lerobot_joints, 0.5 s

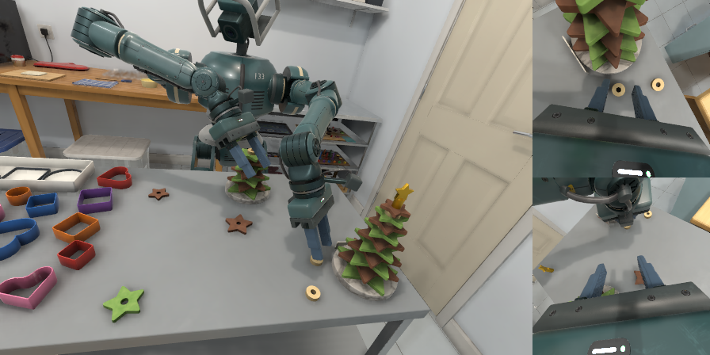R joints 117 28 -113 100 -87 35 27, 541 14 947, 46 55 -70, 76 -65 -1, 56. L joints 100 0 -123 37 -85 74 84, 688 142 846, 33 34 -88, 73 -68 1, 40. Torso joints 256. Base. Camera 1021 -86 1205, -84 22 -50, 17 98 15
{"right_j1.pos": 116.6, "right_j2.pos": 28.2, "right_j3.pos": -112.5, "right_j4.pos": 100.5, "right_j5.pos": -87.1, "right_j6.pos": 34.6, "right_j7.pos": 27.0, "right_grip.pos": 51, "left_j1.pos": 100.2, "left_j2.pos": -0.2, "left_j3.pos": -123.5, "left_j4.pos": 37.0, "left_j5.pos": -84.9, "left_j6.pos": 74.3, "left_j7.pos": 84.5, "left_grip.pos": 37, "t1.pos": 256.2, "forward.pos": 0.0, "left.pos": 0.0, "turn_left.pos": 0.0}

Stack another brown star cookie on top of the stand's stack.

{"right_j1.pos": 99.3, "right_j2.pos": 30.6, "right_j3.pos": -108.1, "right_j4.pos": 89.2, "right_j5.pos": -75.9, "right_j6.pos": 31.4, "right_j7.pos": -7.5, "right_grip.pos": 51, "left_j1.pos": 100.1, "left_j2.pos": -0.2, "left_j3.pos": -123.5, "left_j4.pos": 37.0, "left_j5.pos": -84.9, "left_j6.pos": 74.3, "left_j7.pos": 84.4, "left_grip.pos": 37, "t1.pos": 256.0, "forward.pos": 0.0, "left.pos": 0.0, "turn_left.pos": 0.0}
